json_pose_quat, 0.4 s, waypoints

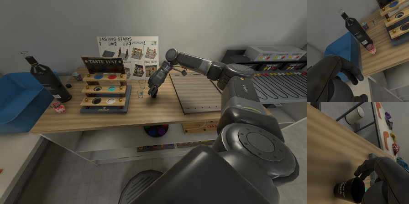R 478 -339 56, 31 15 -94, -42 91 1, 61, tips 14 8 124, 24 85 125, 6 85 125, -10 41 66, -21 39 60. L 400 297 236, 9 -2 -100, -96 26 -9, 26, tips 15 -26 125, 24 -67 126, 6 -67 125, -10 -40 66, -22 -39 59. Base. Head -34 46. Camera 80 -46 493, 54 -39 -74, -57 -82 3
{"right": {"position": [0.478, -0.339, 0.056], "rotation": [0.170, -0.212, 0.962, 0.041], "gripper": 0.061, "thumb": [0.014, 0.008, 0.124], "index": [0.024, 0.085, 0.125], "middle": [0.006, 0.085, 0.125], "ring": [-0.010, 0.041, 0.066], "little": [-0.021, 0.039, 0.060]}, "left": {"position": [0.400, 0.297, 0.236], "rotation": [0.028, -0.609, 0.792, -0.036], "gripper": 0.026, "thumb": [0.015, -0.026, 0.125], "index": [0.024, -0.067, 0.126], "middle": [0.006, -0.067, 0.125], "ring": [-0.010, -0.040, 0.066], "little": [-0.022, -0.039, 0.059]}, "base": [0.000, 0.000, 0.000], "head": [-0.601, 0.801]}

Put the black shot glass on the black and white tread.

{"right": {"position": [0.478, -0.338, 0.056], "gripper": 0.051, "thumb": [0.015, 0.013, 0.124], "index": [0.024, 0.080, 0.125], "middle": [0.006, 0.080, 0.125]}, "left": {"position": [0.400, 0.296, 0.236], "index": [0.024, -0.067, 0.125], "little": [-0.021, -0.040, 0.059]}, "head": [-0.599, 0.800]}
